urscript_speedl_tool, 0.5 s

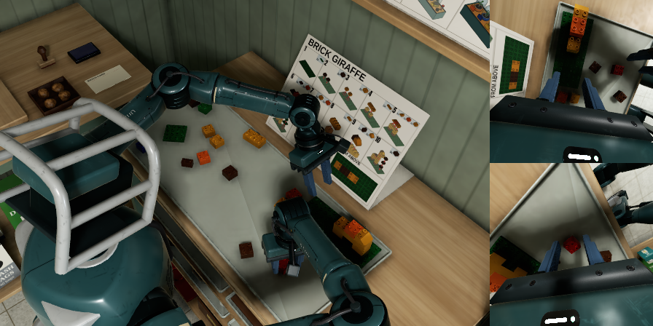R 88 1069 587, 0 100 0, -97 0 -24, 43. L 174 992 763, 23 94 -26, -75 0 -66, 43. Base. Camera 1140, -1 77 64, 100 1 0

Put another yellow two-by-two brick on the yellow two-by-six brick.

speedl(in_tool([-0.066, 0.023, 0.001, 0.00, 0.00, 0.00]), a=5) # right
rq_move(154) # right
speedl(in_tool([-0.228, 0.015, -0.034, -0.01, 0.00, 0.05]), a=5) # left
rq_move(154) # left
set_base([0.000, 0.000, 0.000])
